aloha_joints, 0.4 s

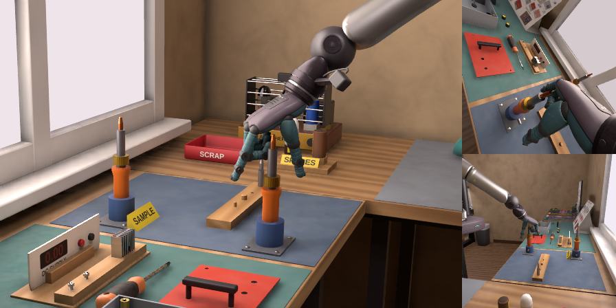R joints 27 47 54 104 -24 19 -31, 525 201 122, 0 0 -100, 50 87 0, 71, tips 15 -12 123, 15 105 124, 6 43 74, -10 40 66, -21 39 60. Torso joints 643. Camera -308 1147 471, 68 -69 -25, -71 -70 2
[0.471, 0.827, 0.940, 1.813, -0.420, 0.335, -0.549, 0.74, 0.015, -0.012, 0.123, 0.015, 0.105, 0.124, 0.006, 0.043, 0.074, -0.010, 0.040, 0.066, -0.021, 0.039, 0.060, 0.643]

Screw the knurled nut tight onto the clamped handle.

[0.548, 1.006, 1.043, 1.698, -0.334, 0.534, -0.614, 0.44, 0.015, 0.012, 0.124, 0.015, 0.087, 0.125, 0.006, 0.043, 0.075, -0.010, 0.040, 0.066, -0.022, 0.039, 0.060, 0.643]
